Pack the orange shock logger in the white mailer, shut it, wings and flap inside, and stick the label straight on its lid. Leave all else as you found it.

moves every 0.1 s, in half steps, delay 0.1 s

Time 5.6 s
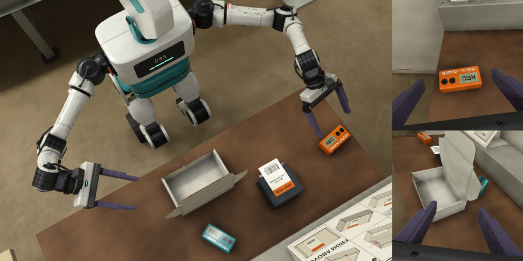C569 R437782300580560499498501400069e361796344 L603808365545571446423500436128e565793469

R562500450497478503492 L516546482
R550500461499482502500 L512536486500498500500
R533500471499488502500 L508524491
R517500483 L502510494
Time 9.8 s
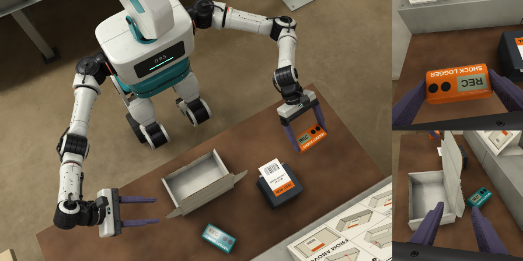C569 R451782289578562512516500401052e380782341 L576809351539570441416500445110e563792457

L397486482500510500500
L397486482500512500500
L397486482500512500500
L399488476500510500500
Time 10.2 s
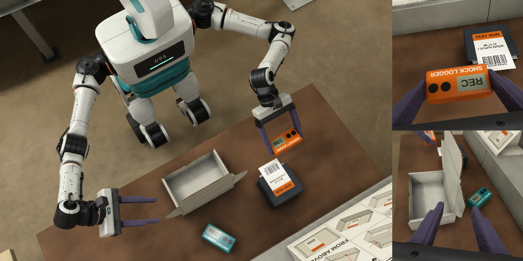C569 R451782289578562512516500401052e380782341 L554806347534571438412500452110e560791449

L400494469500510500500
L402498460500512500500
L405500454500512500500
L406502450499512502500
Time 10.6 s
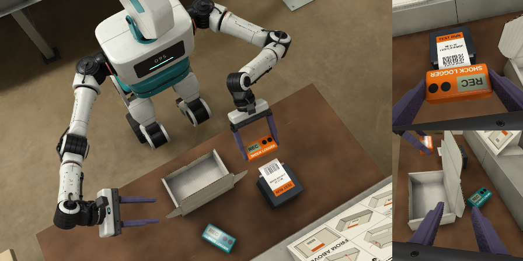C569 R451782289578562512516500401052e380782341 L532805340529571436409501459110e553789435

L407504448499510502500
L410504448500510500500
L408504447500512500500
L408504447497512500500
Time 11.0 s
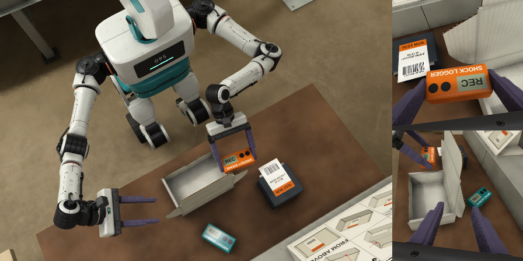C569 R451782289578562512516500401052e380782341 L512806329524571434406500466110e541788422

L410504448497510500500
L410504448499510502500
L414504452500510500500
L431502461498510499500
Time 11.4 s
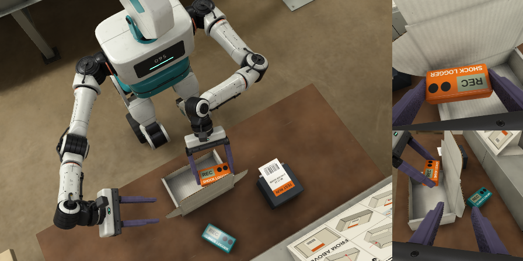C569 R451782289578562512516500401052e380782341 L492807317518571432404500474110e527786412

L450500472
L475500486499504502500
hold
hold
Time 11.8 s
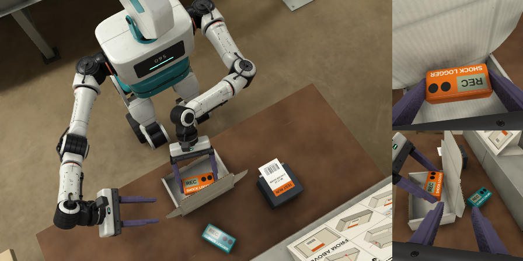C569 R451782289578562512516500401052e380782341 L483808312516571431403500478110e522785409

L500498500
hold
L500502500
L500518500
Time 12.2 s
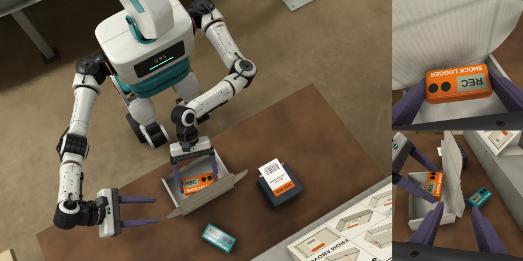C569 R451782289578562512516500401052e380782341 L483808312516571431402500478110e522786409

L500536500
L500552500
L501560498500498500500
L500554500
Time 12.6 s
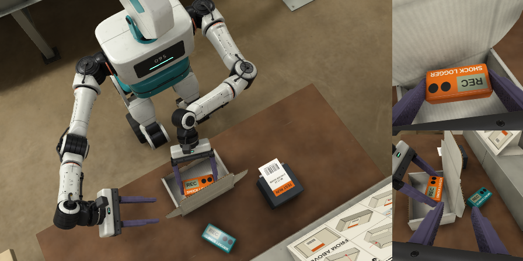C569 R451782289578562512516500401052e380782341 L483817312516571431403500477110e523791409

L499542502
L499532502
L500526500500500500511
L500514500
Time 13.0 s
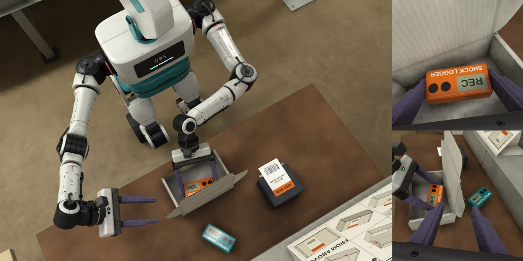C569 R451782289578562512516500401052e380782341 L483826312516571431403500477110e524796410

hold
hold
hold
L500502500
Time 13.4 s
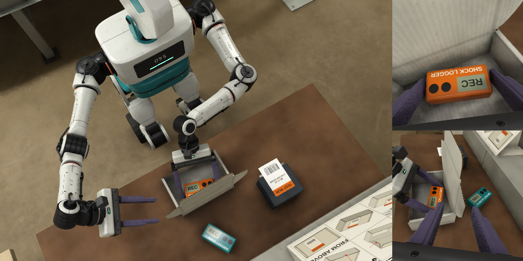C569 R451782289578562512516500401052e380782341 L483827312516571431403500477121e524796410

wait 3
L498478509
L497454516
L495430524
L498418530500502500491
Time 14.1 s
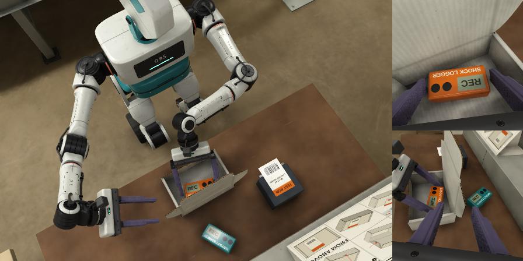C569 R451782289578562512516500401052e380782341 L483820314516571431403500477121e525791410

L506412532498510499500
L519416533497518500474
L535428533496528502500
L547438531496536502481
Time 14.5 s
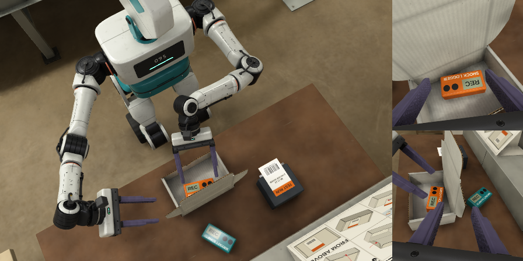C569 R451782289578562512516500401052e380782341 L485802321509569429401500487095e533785416

L556442530496542502500
L559440533496544502483
L562442533496544502500
L563448528493544502493
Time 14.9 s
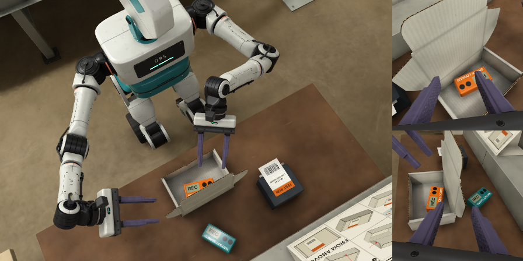C569 R451782289578562512516500401052e380782341 L497789328486567427402499518059e547785428

L568462517493546502500
L574476503494546500500
L575490493496542502500
L570498489496536502500
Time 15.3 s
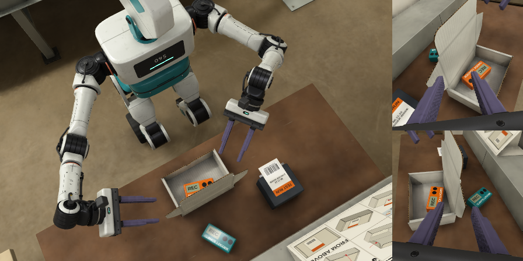C569 R451782289578562512516500401052e380782341 L513781331461563433413499550052e551787432

L553502491496528499500
L535502493496518499500
L517502496498508499500
hold
